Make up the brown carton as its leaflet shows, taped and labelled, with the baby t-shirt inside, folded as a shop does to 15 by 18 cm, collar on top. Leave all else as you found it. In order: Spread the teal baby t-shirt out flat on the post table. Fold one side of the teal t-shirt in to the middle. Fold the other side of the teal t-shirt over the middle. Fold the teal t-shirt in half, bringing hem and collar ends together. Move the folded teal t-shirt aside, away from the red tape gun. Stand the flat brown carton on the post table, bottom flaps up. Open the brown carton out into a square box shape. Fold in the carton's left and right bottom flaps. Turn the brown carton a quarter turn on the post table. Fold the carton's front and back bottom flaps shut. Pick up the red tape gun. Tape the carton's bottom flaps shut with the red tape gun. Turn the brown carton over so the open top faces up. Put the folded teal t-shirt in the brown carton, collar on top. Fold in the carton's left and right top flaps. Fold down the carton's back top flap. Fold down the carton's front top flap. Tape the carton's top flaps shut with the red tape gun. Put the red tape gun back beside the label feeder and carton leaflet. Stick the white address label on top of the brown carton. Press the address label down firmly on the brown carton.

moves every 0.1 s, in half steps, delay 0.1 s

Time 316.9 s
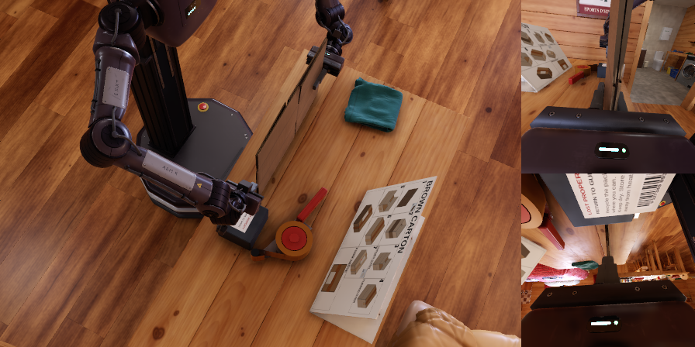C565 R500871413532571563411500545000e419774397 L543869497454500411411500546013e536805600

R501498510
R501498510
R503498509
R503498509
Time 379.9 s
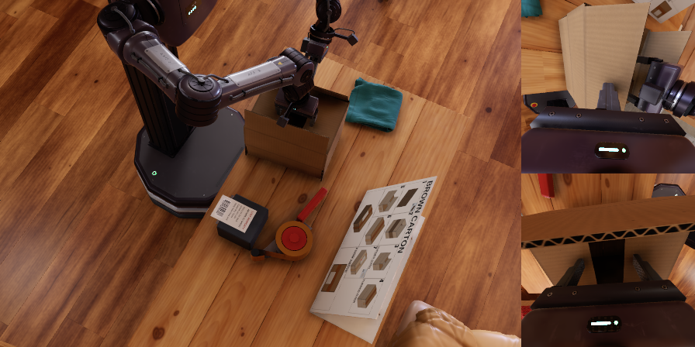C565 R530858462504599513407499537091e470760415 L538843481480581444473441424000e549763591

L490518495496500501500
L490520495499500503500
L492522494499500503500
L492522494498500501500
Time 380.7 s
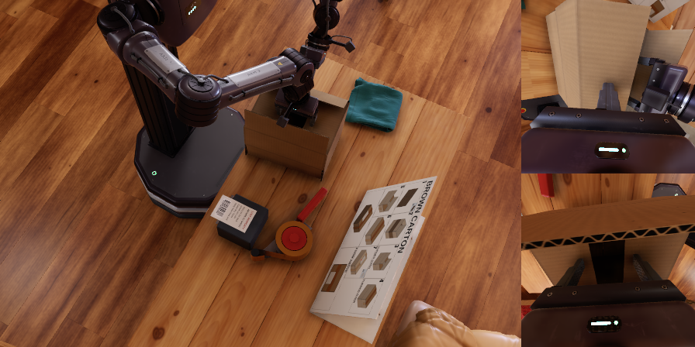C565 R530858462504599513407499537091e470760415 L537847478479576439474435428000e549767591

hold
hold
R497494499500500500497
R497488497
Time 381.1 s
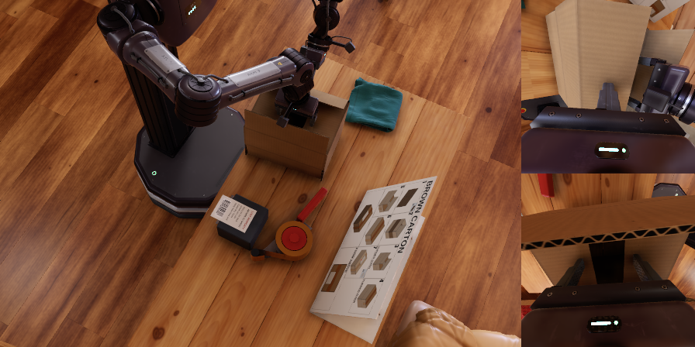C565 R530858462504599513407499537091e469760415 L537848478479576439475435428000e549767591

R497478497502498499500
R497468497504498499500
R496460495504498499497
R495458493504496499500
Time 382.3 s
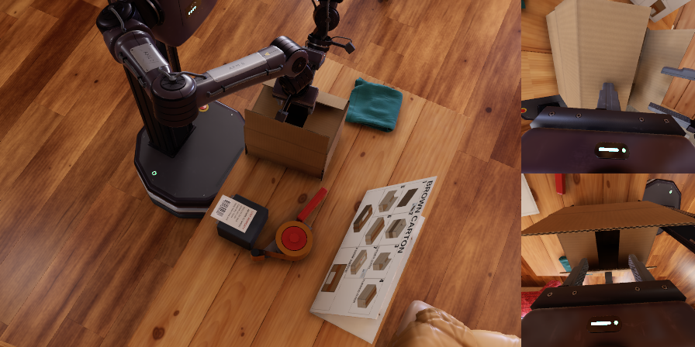C565 R528833457507597522406499533073e457750409 L537848478479577439474436428000e549767590

R490470476506500498497 L494514496504500499500
R489480474506500498500 L494514496
R488490472508500497497 L494516496504500501500
R489496468508500497500 L494516496504500501500
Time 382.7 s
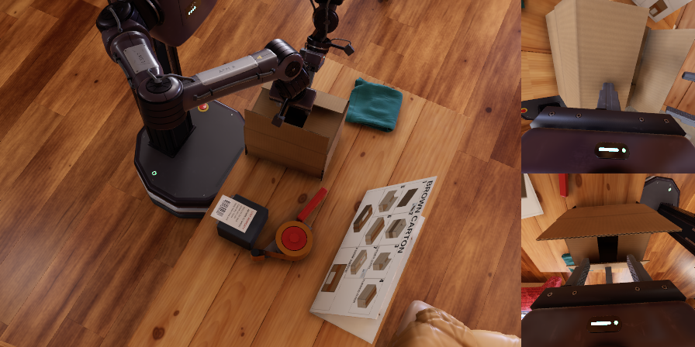C565 R526828451508596527406499533067e451749406 L537850477479577440474437427000e550767588

R486500465508500497497 L494514496504500499500
R486500465508500497500 L495514498504500499500
R486500467508500497497 L495514498506500498500
R488502470508500497500 L495514498
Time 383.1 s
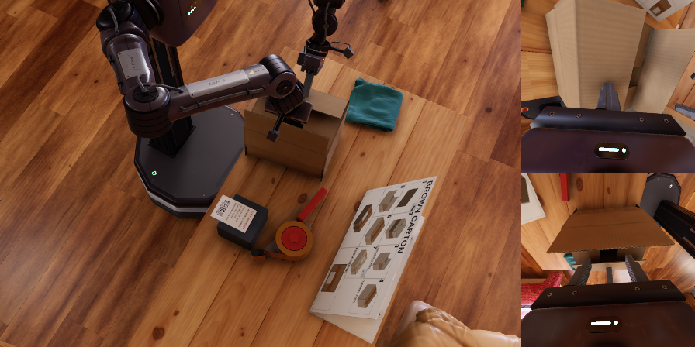C565 R524828443510594532406499533061e444751403 L536851476480579442474439425000e550767586

R490506478508500497497 L495514498504500499500
R493508486506500498500 L496514499504500499500
R494514489504500499497 L496514499504500499500
R495522491504500499500 L496514499504500501500
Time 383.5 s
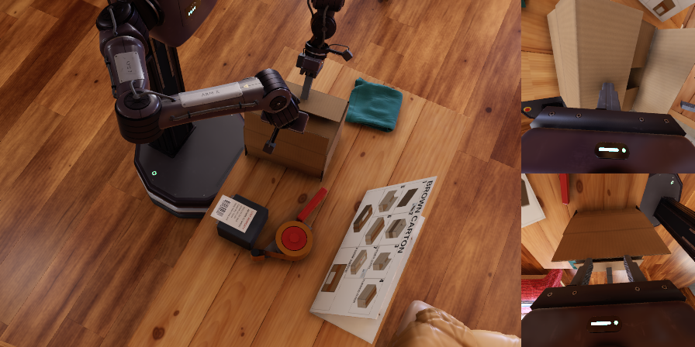C565 R522830440511592536405499533055e441753401 L536852475481580444473440424000e551767584

R495526493506500498497 L496514499504500501500
R496528495 L496514499504500499500
R494522496504500499497 L496512501504500499500
R495516498
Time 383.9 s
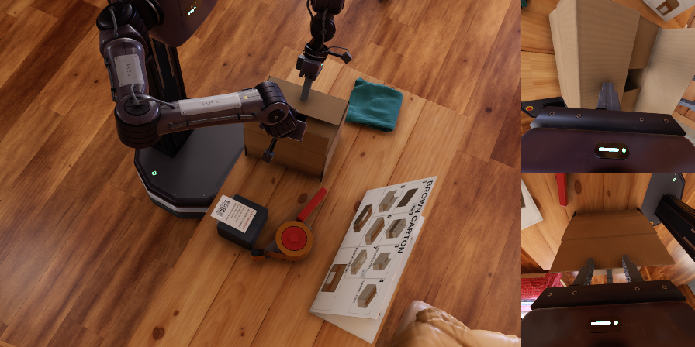C565 R522836438512591540405498532049e440757400 L536854474481582446473442423000e551768582

R497508499499500498497e505496502 L496508501
hold
R499498503500500500497
hold
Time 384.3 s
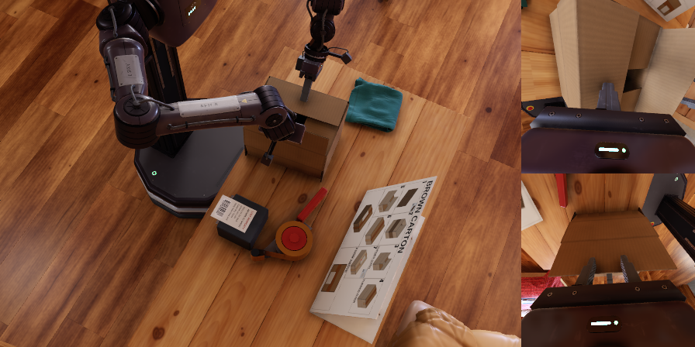C565 R522837438513591540405499532043e439757400 L536854474481582446473442423000e551768582

R498500501500500500497
hold
R498498501500500500497
hold
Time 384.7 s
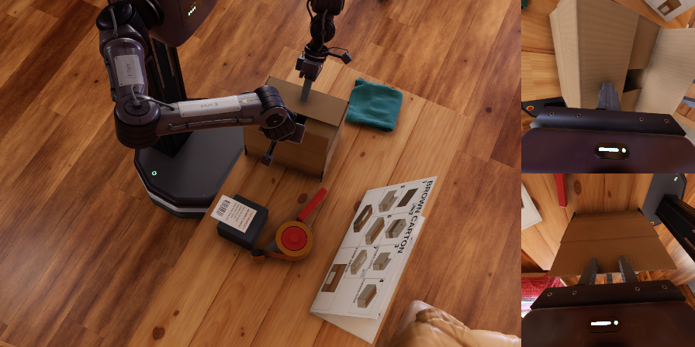C565 R522837438513591540405499532037e439757400 L536854474481582446473443423000e551768582

R498498501500500500497
hold
R498500501500500500497
hold
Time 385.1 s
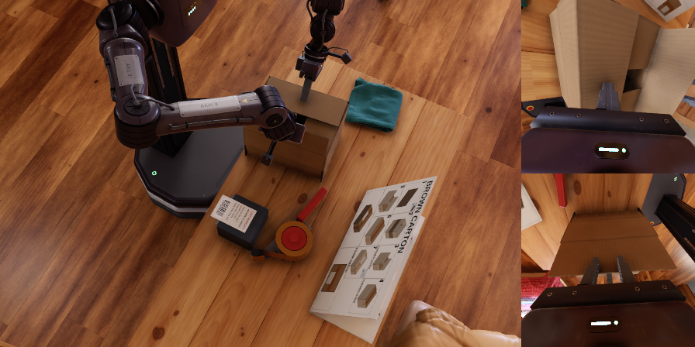C565 R522837438512591540405499532031e439757400 L536854474481582446473443423000e551768582

R498500501500500500497
hold
R499498503500500500497
hold
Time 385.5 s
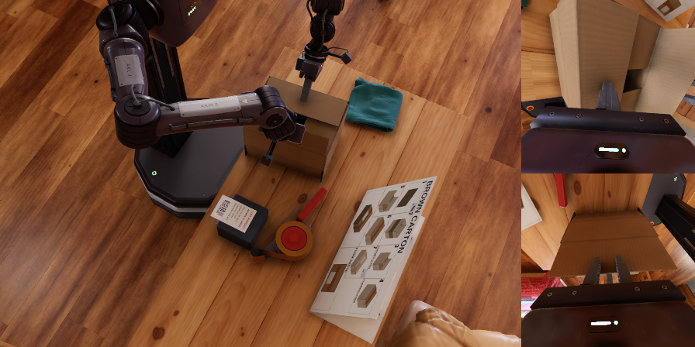C565 R522837438512591540405499532025e440757400 L536854474481582446473443423000e551768582

R498498501500500500497
hold
R498500501500500500497
hold
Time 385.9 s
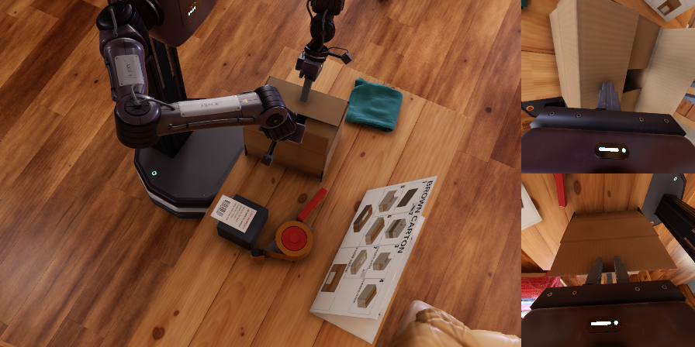C565 R522837438512591540405499532019e440757400 L536854474481582446473443423000e551768582

R498500501500500500497
hold
R498498501500500500497
hold
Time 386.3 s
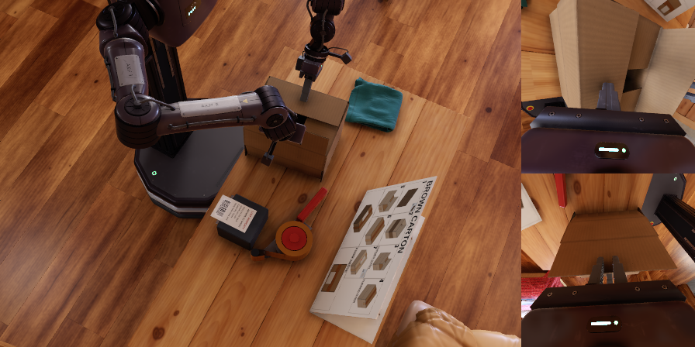C565 R522837438512591540405498532013e440757400 L536854474481582446473443423000e551768582

R498498501499500498497
hold
R498500501500500500497
hold
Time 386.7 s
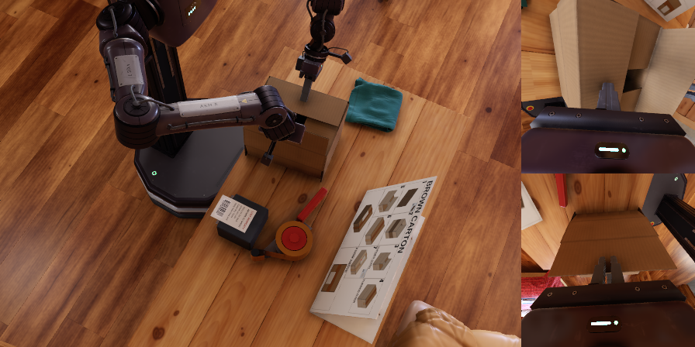C565 R522837438513591540405499532003e439757400 L536854474481582446473443423000e551768582

R496500501500500500497
R497500503
R500500506
R502500512
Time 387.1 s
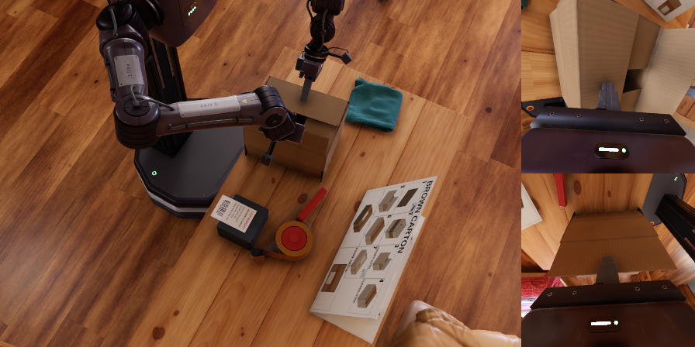C565 R522837438513591540405499532000e439757400 L536854474481582446473443423000e551768582

R503500516
R504502518
R507502521
R506502523
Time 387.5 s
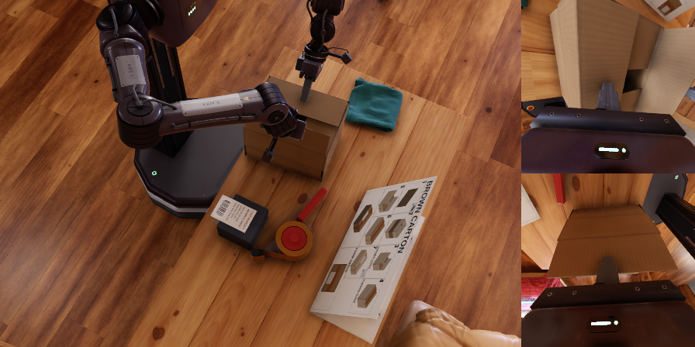C565 R523838442513591540405499533000e441757400 L536854474481582446473443423000e551768582

R506504523
R506506523
R506506523
R506508523
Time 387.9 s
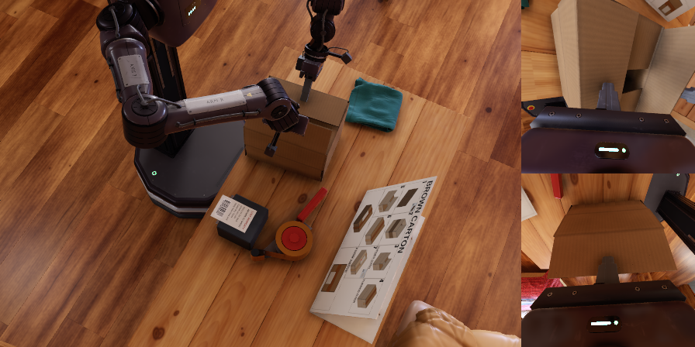C565 R524839446513591539405499533000e444758401 L536854475481582446473443422000e551768582

R507512525
R505514526
R504516524
R503516522
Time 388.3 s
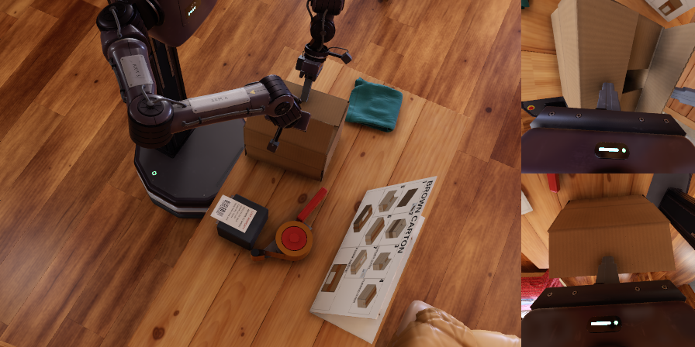C565 R526842450513591540405499533000e446759402 L536854475481582446473443422000e551768582

R502518518
R501518516
R501520515
R500524513
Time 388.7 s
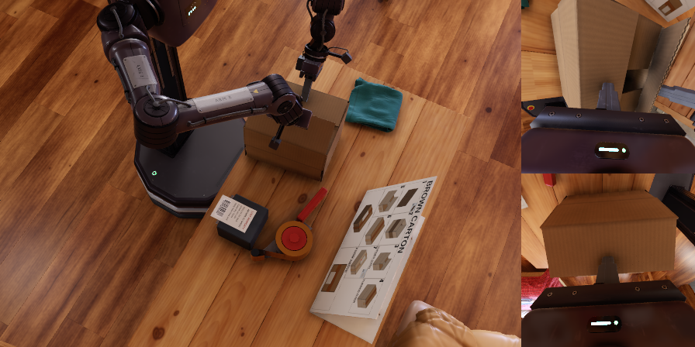C565 R527845453513591540405499533000e449761402 L536854475481582446473443422000e551768582

R498526511
R496528508
R496530506
R496528506
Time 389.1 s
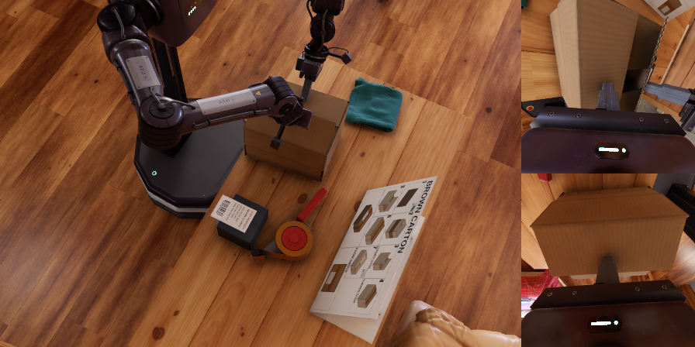C565 R528849455513591540405500532000e450763403 L536854474481582446473443423000e551768582

R495524504
R494522502
R494518502
Re510498505 L497504503
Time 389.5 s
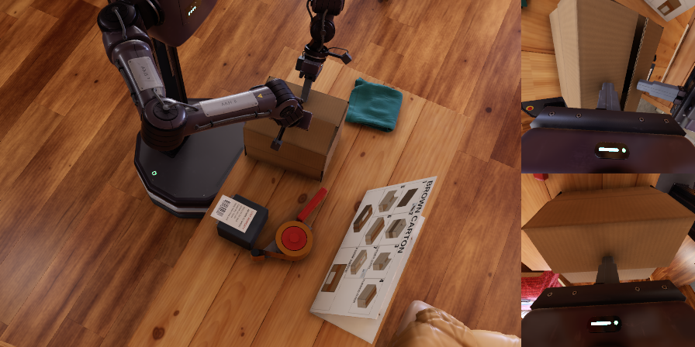C565 R528853456513591540405500532000e452765403 L536854474481582446473442423000e551768582

hold
hold
hold
R497506497499500504500
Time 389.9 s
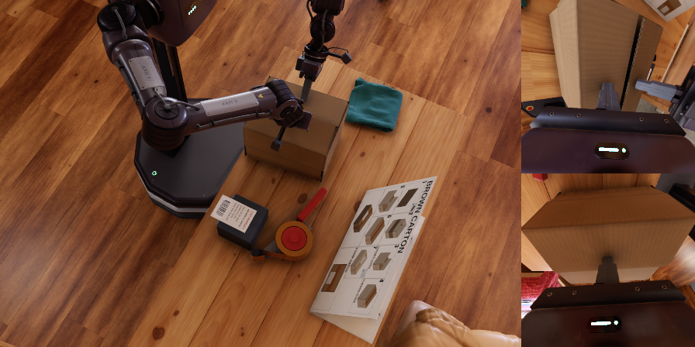C565 R528853456513591540405500532000e452764403 L536854474481582446473442423000e551767582

R499506496500500506500
R504506494503500508500 L497506503501502497500
R510506492504502511500
R516508490503502516500 L497508503502500495500
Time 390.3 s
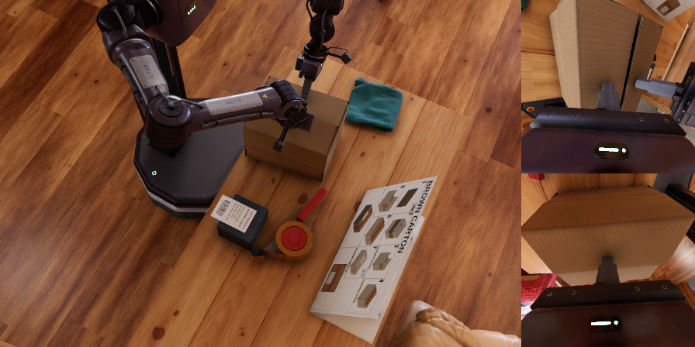C565 R529853456508590542406493532000e456764405 L536854474482582446472443423000e551767581

R518508490503500516500 L497508503502500495500
R519506489504500518500 L497508503502500495500
R519506489507500519500 L497508503501500496500
R521506488507502519500 L498508505502500495500
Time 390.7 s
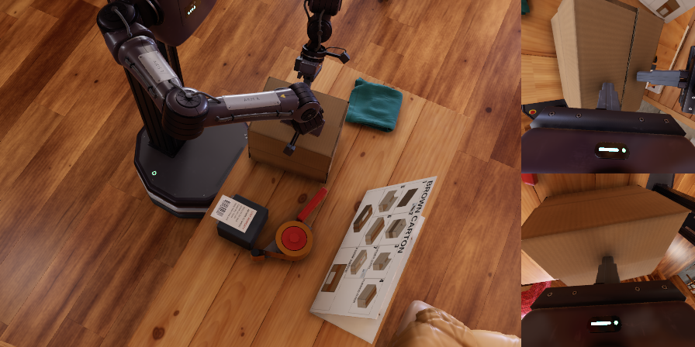C565 R533854454495589546407479531000e466764411 L536854474486583445470444423000e551767581

R521506488504502518500 L498506505504500492500
R521506488504500518500 L497506503503500490500
R519506489503500516500 L495506504503500490500
R518504492503502514500 L494506506505500490500
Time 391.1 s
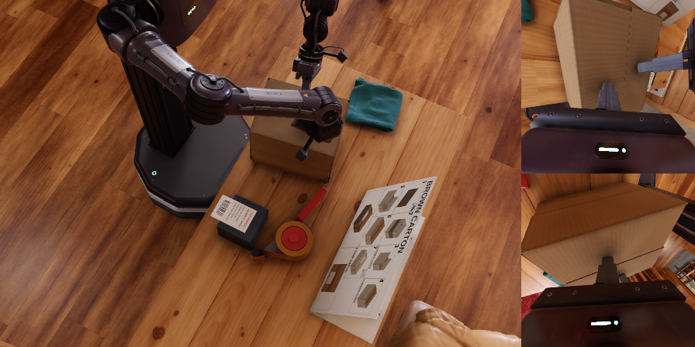C565 R537854453483585550411464530000e477765422 L536854474492584446467447422000e552766580

R516504490503502509500 L494506506506500487500
R514504491502500506500 L494506506506500487500e502488480
R508504493499500503500 L494506506505500485500
L494508506505500485500
